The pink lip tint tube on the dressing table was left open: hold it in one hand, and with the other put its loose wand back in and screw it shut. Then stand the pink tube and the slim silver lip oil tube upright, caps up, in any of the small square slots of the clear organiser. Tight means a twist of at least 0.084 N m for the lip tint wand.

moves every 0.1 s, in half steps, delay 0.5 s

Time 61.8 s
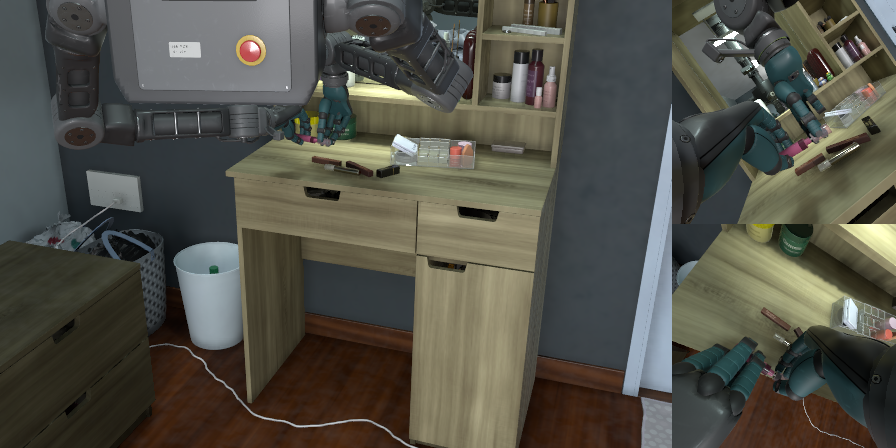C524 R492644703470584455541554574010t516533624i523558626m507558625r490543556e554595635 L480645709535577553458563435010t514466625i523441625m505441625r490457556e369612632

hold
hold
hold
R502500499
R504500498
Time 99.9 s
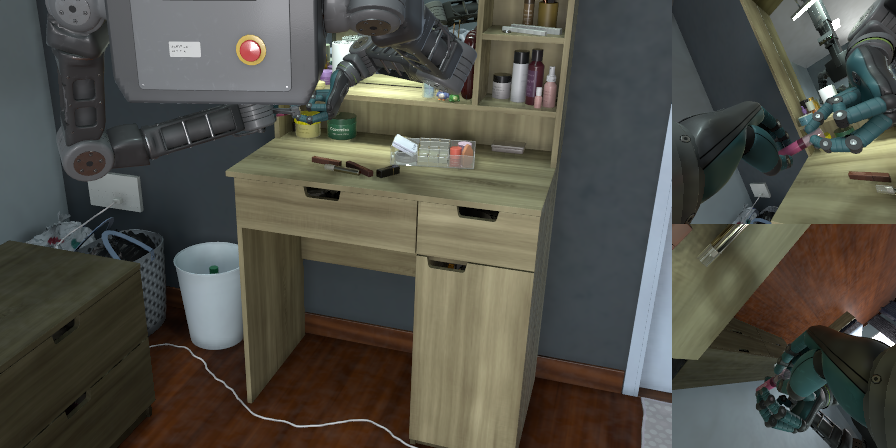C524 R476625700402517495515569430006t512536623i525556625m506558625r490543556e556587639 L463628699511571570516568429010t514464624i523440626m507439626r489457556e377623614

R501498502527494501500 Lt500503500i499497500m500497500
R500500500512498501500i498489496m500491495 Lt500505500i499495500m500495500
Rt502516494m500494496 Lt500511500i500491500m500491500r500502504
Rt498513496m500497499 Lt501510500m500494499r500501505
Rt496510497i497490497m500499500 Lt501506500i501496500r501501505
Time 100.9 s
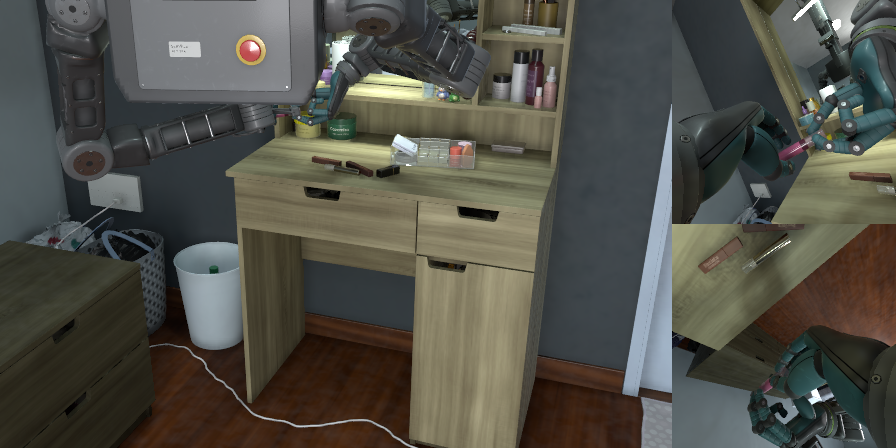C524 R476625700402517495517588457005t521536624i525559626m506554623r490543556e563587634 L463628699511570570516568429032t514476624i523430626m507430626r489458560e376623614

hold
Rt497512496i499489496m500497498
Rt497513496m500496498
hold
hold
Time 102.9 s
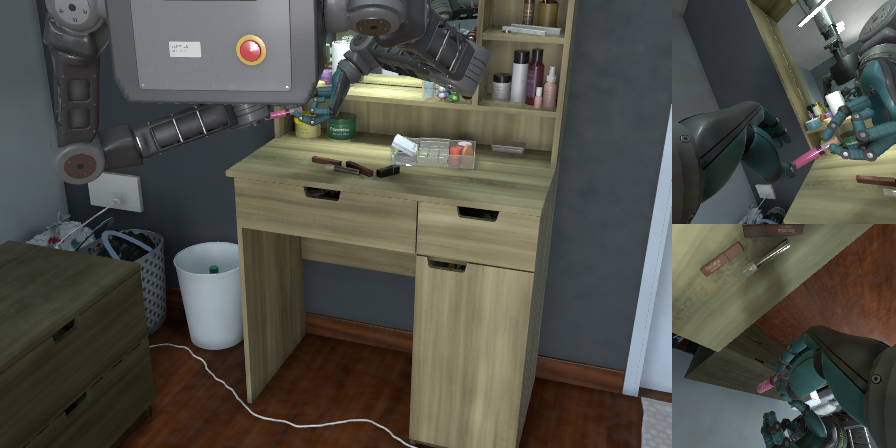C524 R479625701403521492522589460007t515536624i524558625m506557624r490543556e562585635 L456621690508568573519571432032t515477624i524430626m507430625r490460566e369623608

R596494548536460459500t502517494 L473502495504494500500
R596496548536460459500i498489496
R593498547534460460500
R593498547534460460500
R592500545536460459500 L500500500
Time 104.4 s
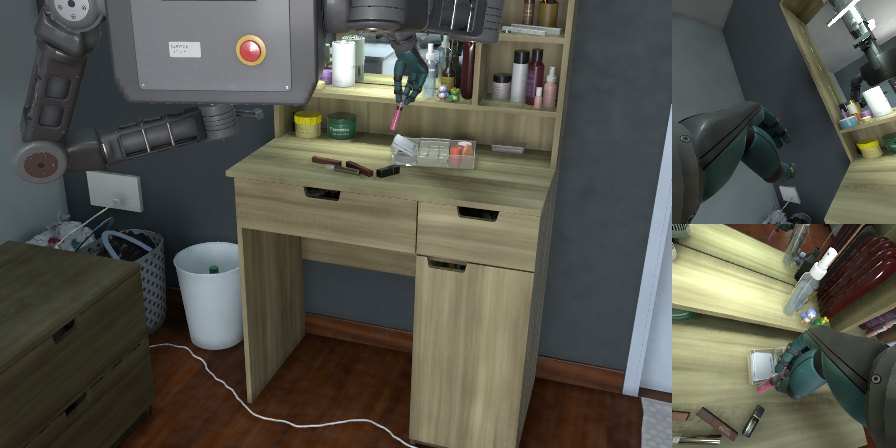C524 R545628733483597486568522570006t515536624i524558625m506557625r490543556e572564637 L437621687499560580527577442032t515477624i524430626m507430625r490460566e358620602

hold
R502502499t502511496
R500500500
hold
hold
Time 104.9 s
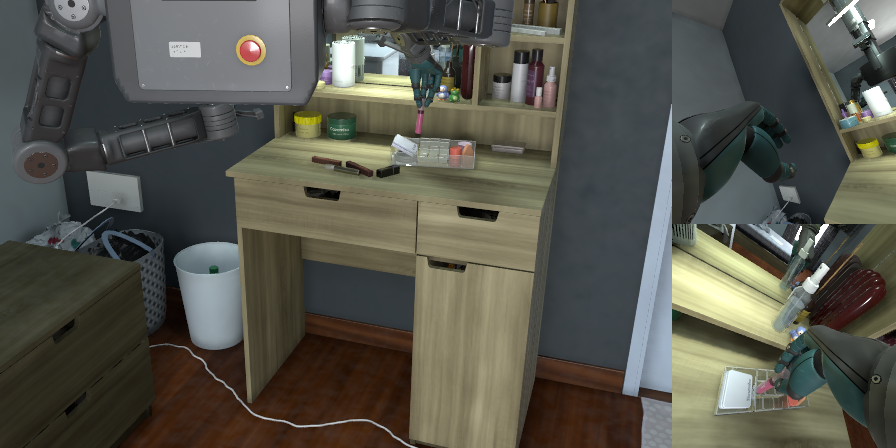C524 R556632738499600498558502581007t515536624i524558625m506557625r490543556e575565634 L437621687499560580527577442032t515477624i524430626m507430625r490460566e358620602

R500512504498500490500
R501522506499500483500
R498524505498500487500
R500518500
R502522499499500498500
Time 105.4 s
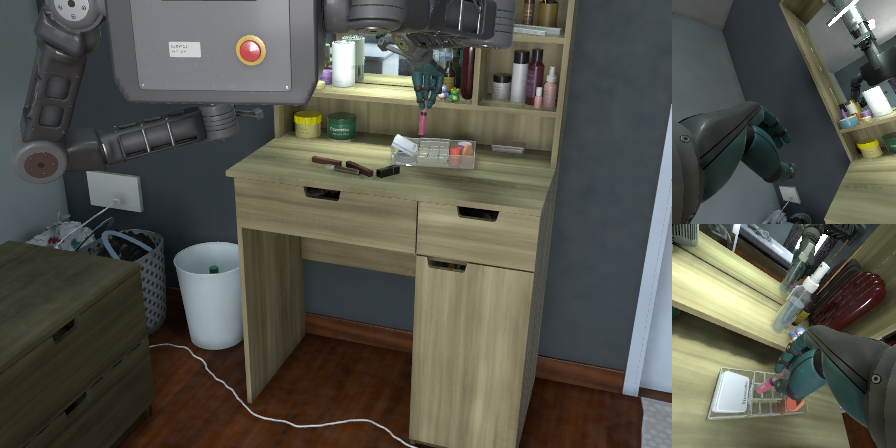C524 R556632738500600500557500582007t515535623i524558625m506557625r490543556e575566633 L437621687499560580527577442032t515477624i524430626m507430625r490460566e358620602

R502530499
R500530500
R498520501
R498510501
R500506500
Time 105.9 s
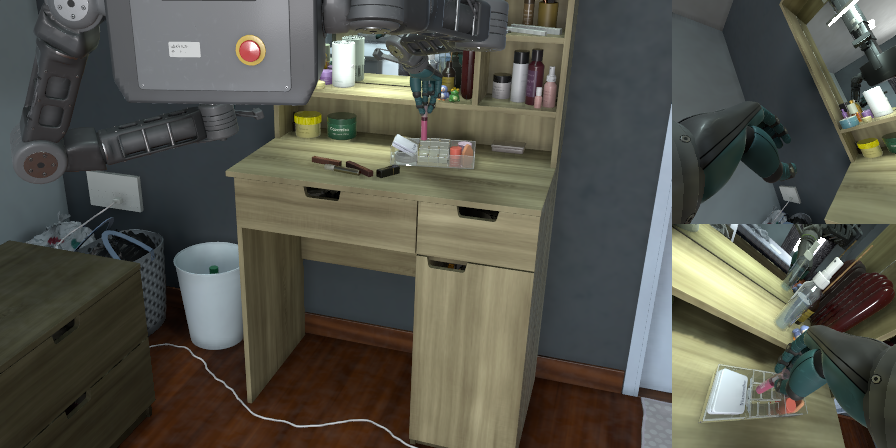C524 R557637739507600499557497582007t515535623i524558625m506557625r490543556e572568636 L437621687499560580527577442032t515477624i524430626m507430625r490460566e358620602

hold
R500502500
hold
hold
hold
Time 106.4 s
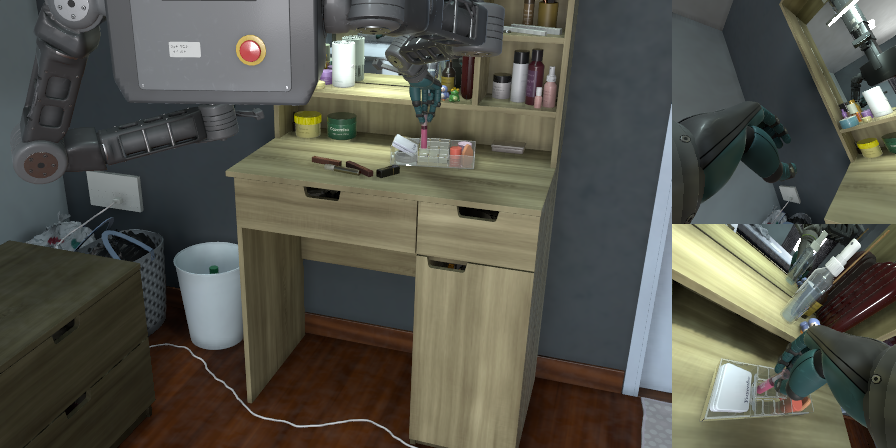C524 R557642739508600499557497582007t515535623i524558625m506557625r490543556e571570636 L437621687499560580527577442032t515477624i524430626m507430625r490460566e358620602

R502510499e499498503
R502522499e495502504
R500526500
R498522501
R500518500
R500516500
R500514500
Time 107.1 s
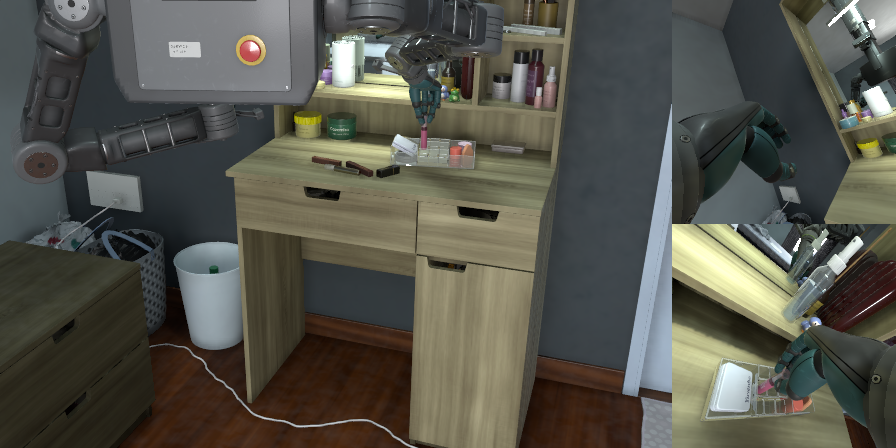C524 R557644739508600499557497582007t515535623i524558625m506557625r490543556e570570637 L437621687499560580527577442032t515477624i524430626m507430625r490460566e358620602

R498510501
R500508500m500496498
R500506500
hold
hold
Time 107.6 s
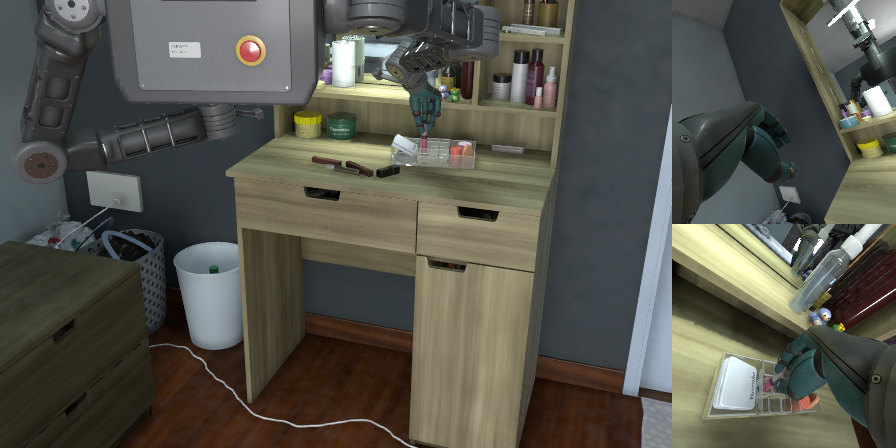C524 R557649739508600499557497582007t515535623i524558625m506557625r490543556e569572637 L437621687499560580527577442032t515477624i524430626m507430625r490460566e358620602

Rt502515495i498491497m499495498
R502500499t502512496i498493497m500496498
Rt501504499i499498499m500499499
Rt500499500i500501500m501501500
Rt500496500i500503500m500503500
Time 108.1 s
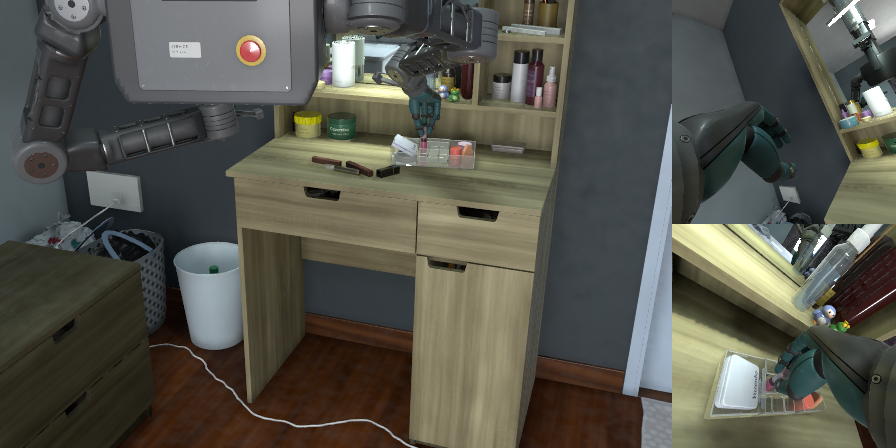C524 R557651739508600499557497582007t515535623i524558625m506557624r490543556e569573637 L437621687499560580527577442032t515477624i524430626m507430625r490460566e358620602

Rt500494500i500505500m500505500
Rt500491500i500508500m500510500r500498504
Rt500495501m500508501r500497506
Rt500497501i499503500m500504501r500498508
hold
Rr500500504
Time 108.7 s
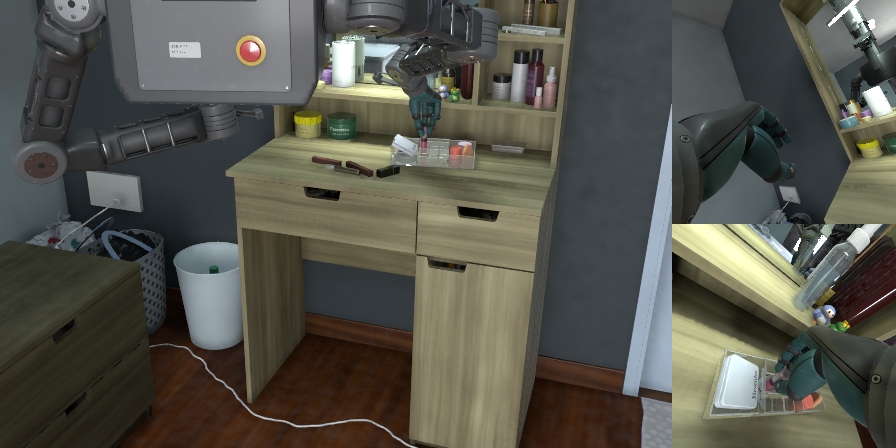C524 R557651739508600499557497582012t515533623i524561625m506559624r490543556e569573637 L437621687499560580527577442032t515477624i524430626m507430625r490460566e358620602

hold
hold
R500486500
R498470501
R498454501
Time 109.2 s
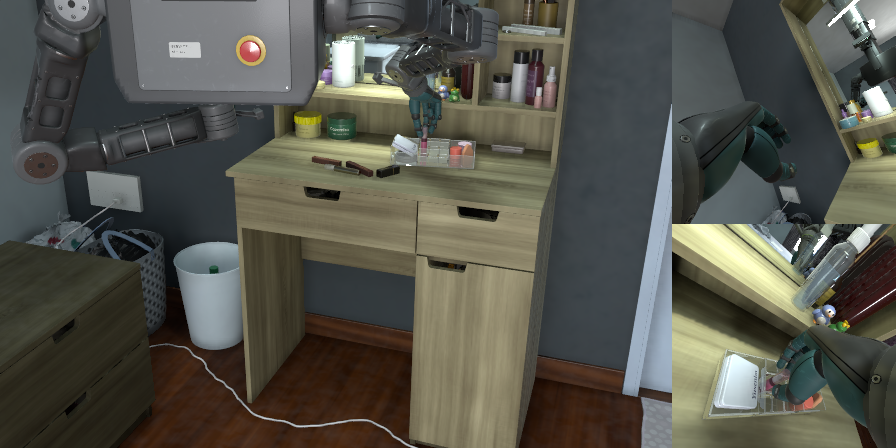C524 R557651739508600499557497582026t515526624i524567625m506567625r490540564e569573637 L437621687499560580527577442032t515477624i524430626m507430625r490460566e358620602

R492448497
R471456489
R443472483501498502500t500501500i500501500e504486500
R414496477500496504500t501506499i500499500m500497499e495496504
R400514472500494504500t500502500i500498500m500498500e488508508
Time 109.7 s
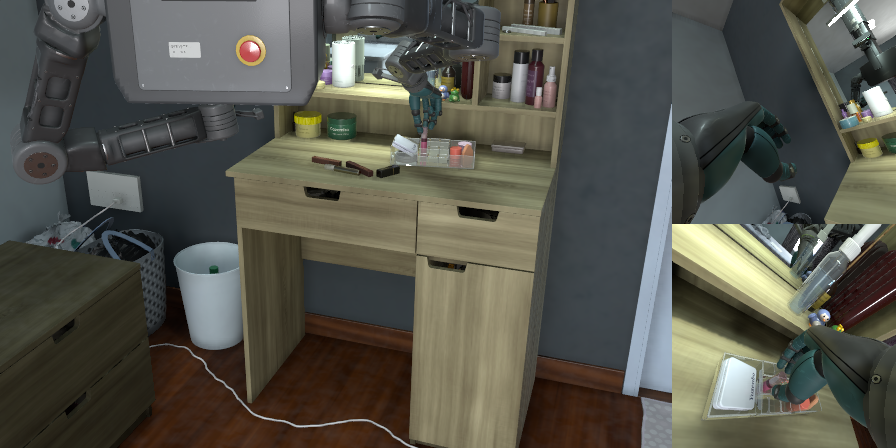C524 R557645739508600499557496582026t515526624i523567625m506567625r490540566e570571637 L437621687499560580527577442032t515477624i524430626m507430625r490460566e358620602

R390528468500494504500t501506499m500497499e478518515
R387532467500494504500t500498500m500500501
R387536467500494504500m500501500
R392540469500494504500
R400540470
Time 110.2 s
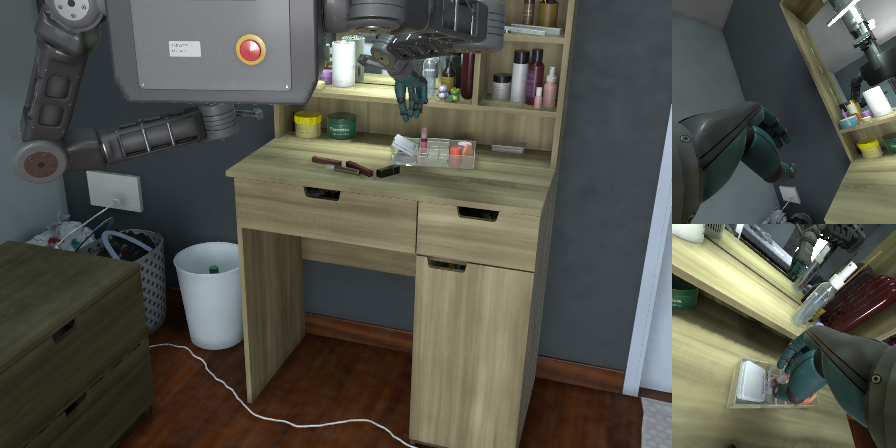C524 R541640734506600499555497583021t515530624i523566625m506565625r490540566e571569637 L437621687499560580527577442032t515477624i524430626m507430625r490460566e358620602

R408538473499496503500e458524520
R418534477501496502500e463520515
R429528480501496502500e466520512
R440524482499496503500e469518510
R448522485
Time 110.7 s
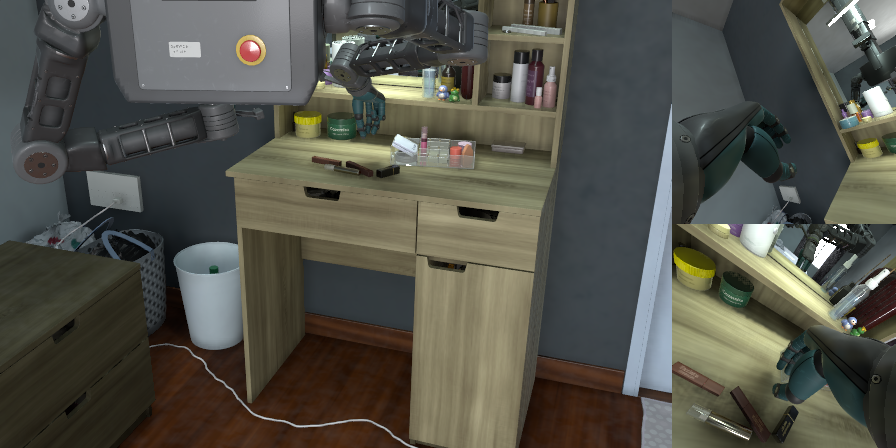C524 R514649726503600500551499586022t515528624i523565625m506566625r490540566e562576641 L437621687499560580527577442032t515477624i524430626m507430625r490460566e358620602

R462518489501498502500
R470512492501498502500
R484506494
hold
R500500500
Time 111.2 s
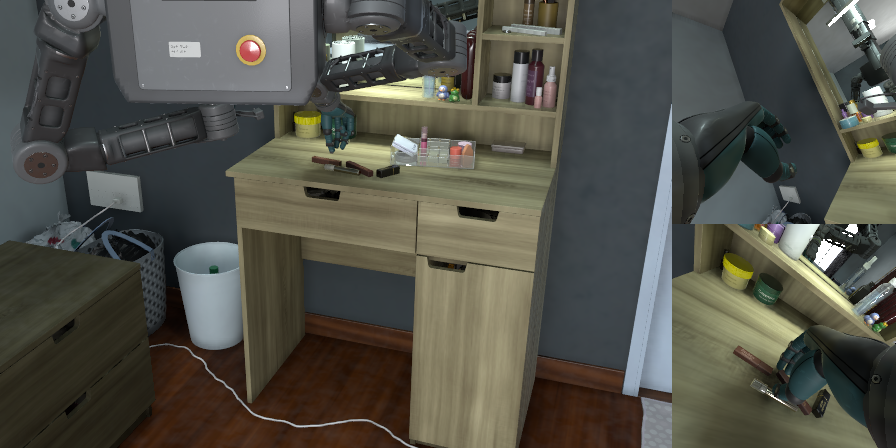C524 R497656720501600500549500587023t515528624i523565625m506566625r490540566e553581644 L437621687499560580527577442032t515477624i524430626m507430625r490460566e358620602

hold
hold
R507514506
R513528509
R513534509
R509532505
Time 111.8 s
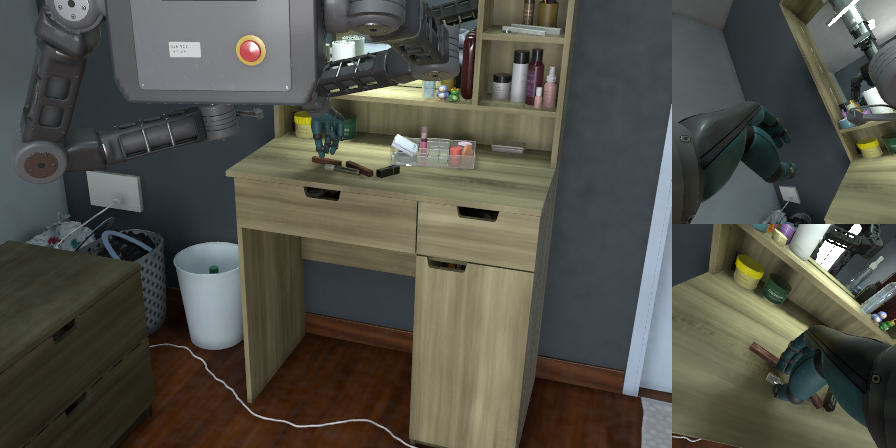C524 R493658719500600500548500588023t515528624i523565625m506566625r490540566e551582645 L437621687499560580527577442032t515477624i524430626m507430625r490460566e358620602

R505526502
R500520500
R497512499
R496508495
R496504491
R495502489
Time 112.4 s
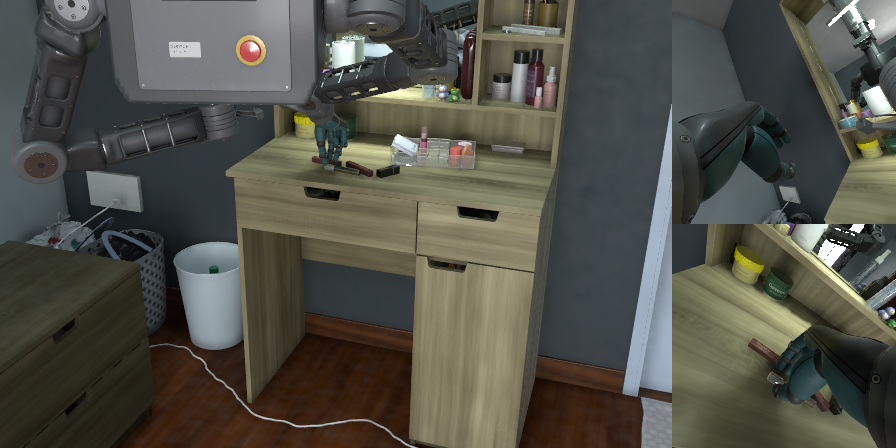C524 R495665721500600500548500588023t515528624i523565625m506566625r490540566e550585644 L437621687499560580527577442032t515477624i524430626m507430625r490460566e358620602

R497504493e501496502
R498508496
R501510502
R501510502
hold
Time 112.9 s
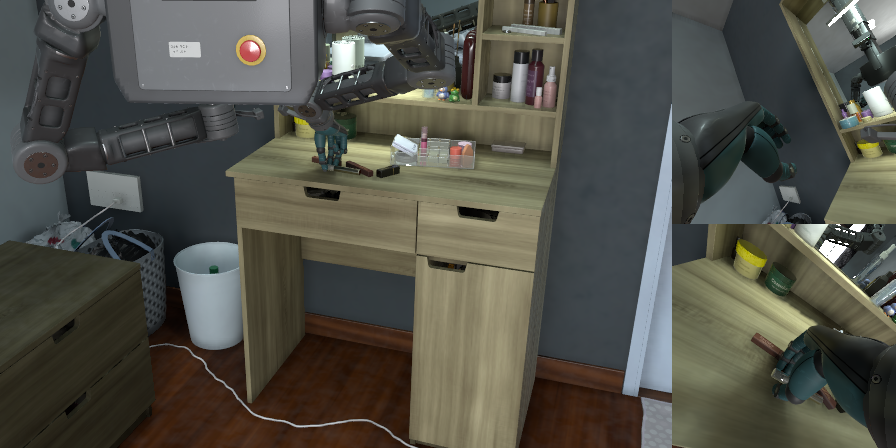C524 R494667720500600500548500588023t515528624i523565625m506566625r490540566e549586643 L437621687499560580527577442032t515477624i524430626m507430625r490460566e358620602

R502508499
Rt501502500
hold
hold
R504504498
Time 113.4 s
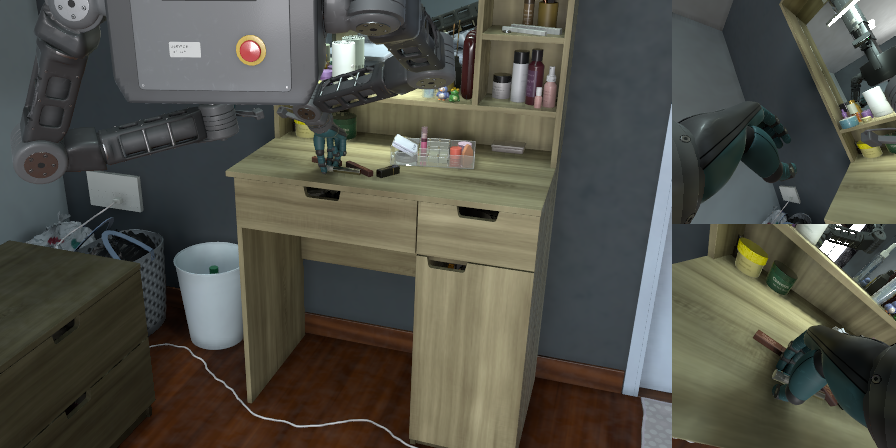C524 R494668719500600500548500588024t514527624i523565625m506566625r490540566e549586644 L437621687499560580527577442032t515477624i524430626m507430625r490460566e358620602

R504500498t501506500i500496500m500496500
R504500498t501505500
Rt500505500i500496500m500496500
Rt500504500i500496500m500495500
Ri500496500
Rt500499500i500496500m500501500
Rt500501500i501500500m500499500
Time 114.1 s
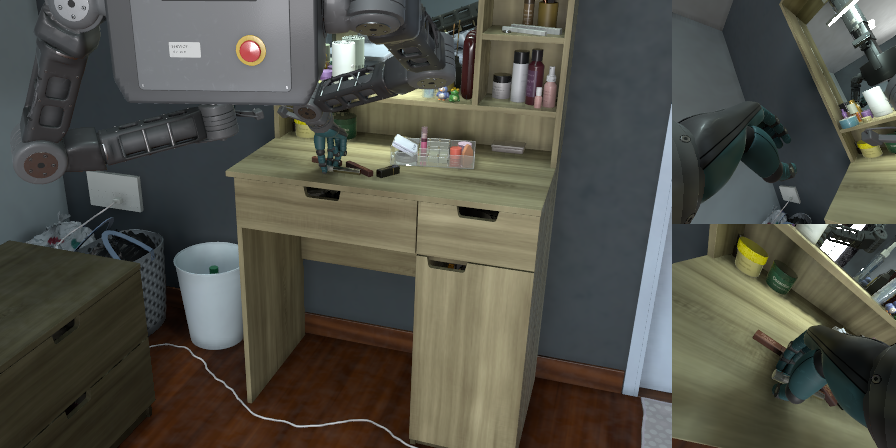C524 R494668719500600500548500588017t515531624i523562625m506563625r490540566e549586644 L437621687499560580527577442032t515477624i524430626m507430625r490460566e358620602

Rt500510497i499497499m500495498r500500499
Rt501519494i498493497m499491496r500500497
Rt502524491i498490496m499489495
Rr500500497
Ri499490496r500500497
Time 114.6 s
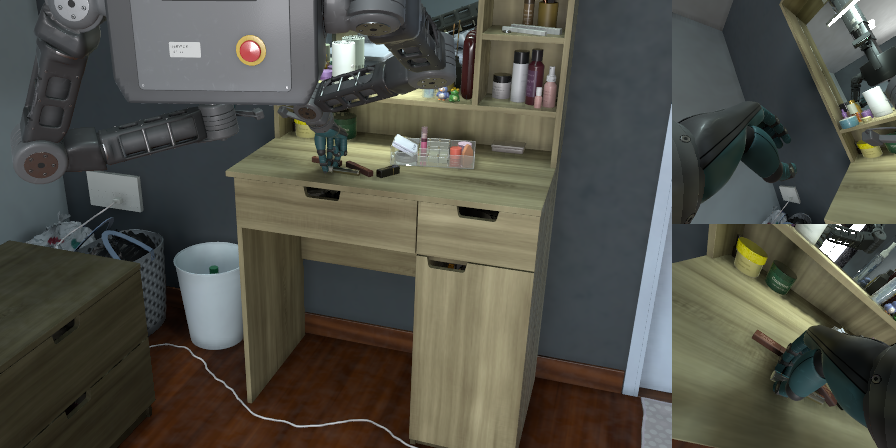C524 R495668719500600500548500588014t515531625i524559626m506561625r490540566e549586644 L437621687499560580527577442032t515477624i524430626m507430625r490460566e358620602

hold
Ri498490496r500500497
hold
Rr500501497
R500492500
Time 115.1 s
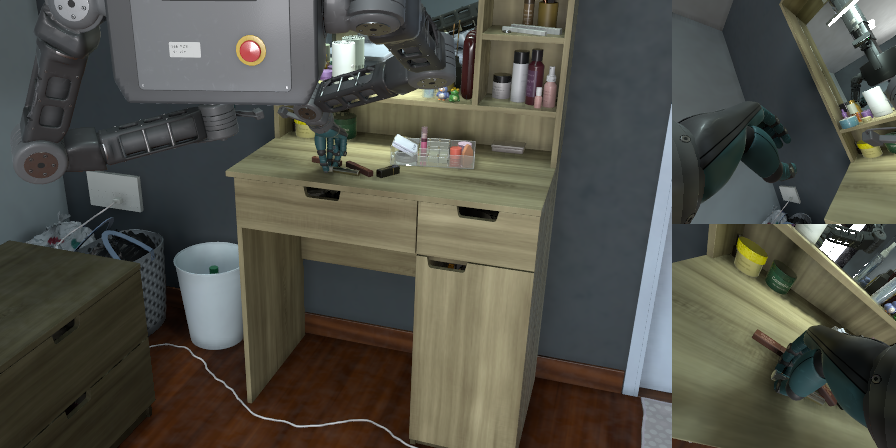C524 R494668719500600500548500588010t515534624i524558625m506559625r490540562e549586644 L437621687499560580527577442032t515477624i524430626m507430625r490460566e358620602

R500480500
R500464500r500501499
R500452500
R504440500501498502500
R514430496501494506500r500501499e545464492
R532432489503484516500e576456473
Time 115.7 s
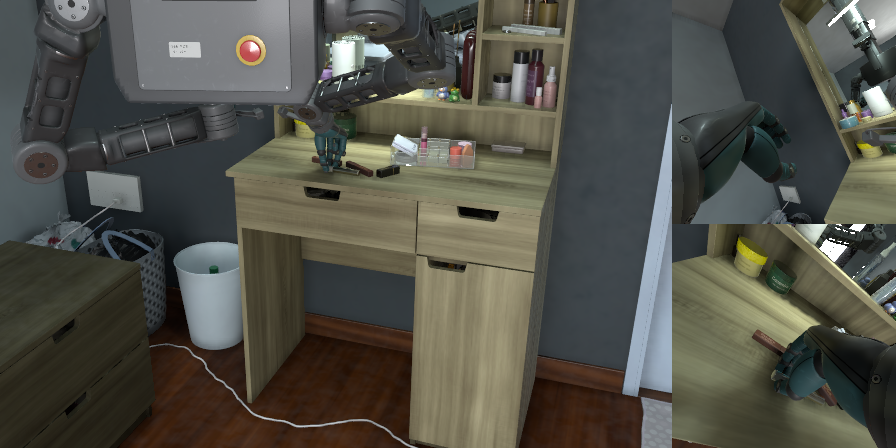C524 R494667719500600500548500588010t515534624i524558625m506559625r490541557e550586644 L437621687499560580527577442032t515477624i524430626m507430625r490460566e358620602

R555440481507472525500e605458442
R575454471510462535500e623462409
R584460467511454541500e622456389
R585464469513458542500e600454393
R577466477514468540500
